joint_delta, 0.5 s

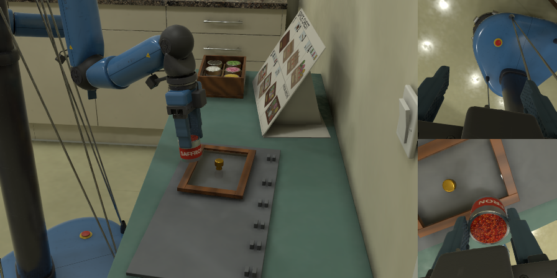R joints 60 -2 123 -1 -111 -14, 254 -524 974, 8 -15 -99, -72 -69 5, 51. L joints 0 -44 124 0 -81 0, 165 216 827, 0 0 -100, 0 -100 0, 94. Torso joints 762. Base. Camera -151 -1548 1542, 36 81 -46, 92 -40 1

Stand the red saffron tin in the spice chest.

R295425582505500571490 L499500500500500501500 B500500500
